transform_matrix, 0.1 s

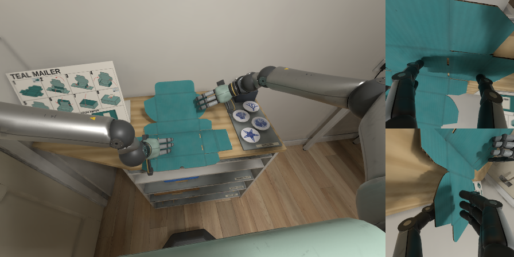R 687 -135 121, 22 80 -56, -68 53 50, 39, tips 0 -30 145, 23 27 146, 0 27 146, -23 27 146. L 526 102 35, 61 -11 -79, 8 99 -8, 121, tips 0 65 149, 23 -60 151, 0 -74 147, -23 -74 147. Base. Head -8 50. Camera 132 -10 607, 63 -9 -77, -14 -99 0
right matrix: -0.698 -0.682 0.218 0.687 -0.271 0.534 0.801 -0.135 -0.663 0.500 -0.557 0.121; gripper: 0.039; thumb: 0.000 -0.030 0.145; index: 0.023 0.027 0.146; middle: 0.000 0.027 0.146; ring: -0.023 0.027 0.146
left matrix: -0.791 0.078 0.606 0.526 0.011 0.994 -0.113 0.102 -0.611 -0.082 -0.787 0.035; gripper: 0.121; thumb: 0.000 0.065 0.149; index: 0.023 -0.060 0.151; middle: 0.000 -0.074 0.147; ring: -0.023 -0.074 0.147
base: 0.000 0.000 0.000
head: -0.141 0.872

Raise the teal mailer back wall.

right matrix: -0.674 -0.716 0.184 0.675 -0.319 0.506 0.801 -0.169 -0.667 0.481 -0.570 0.107; thumb: 0.000 -0.029 0.145; index: 0.023 0.028 0.146; middle: 0.000 0.028 0.146; ring: -0.023 0.028 0.146
left matrix: -0.907 0.047 0.419 0.537 0.027 0.998 -0.054 0.101 -0.421 -0.037 -0.906 0.052; gripper: 0.126; thumb: 0.000 0.074 0.146; index: 0.023 -0.069 0.149; ring: -0.023 -0.074 0.146
head: -0.140 0.871
